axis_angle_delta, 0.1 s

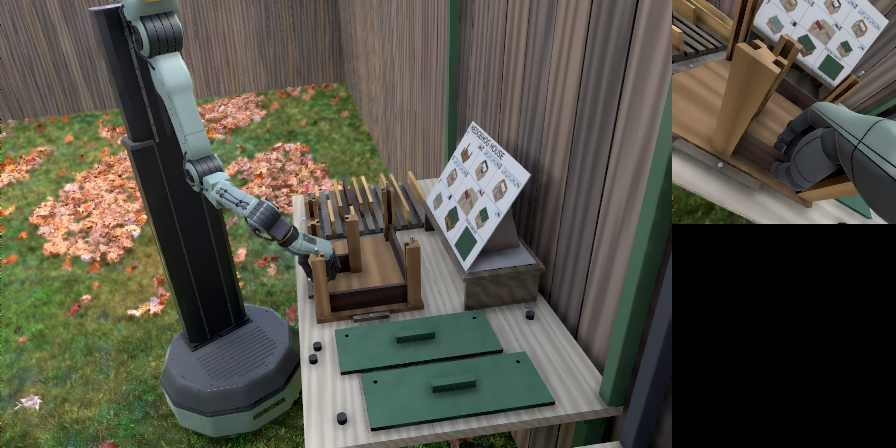R 568 132 56, -4 3 -100, 54 84 0, 15, tips 20 38 148, 32 72 150, 9 73 149, -13 52 67. Base. Camera 1602 -486 897, -72 48 -49, 60 80 -9

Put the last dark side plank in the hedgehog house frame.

position: 0.0 0.0 1.7; gripper: 1.6; thumb: 0.0 0.1 0.1; index: -0.1 0.2 0.0; middle: 0.0 0.0 0.1; ring: 0.0 -0.1 0.5
base: 0.0 0.0 0.0
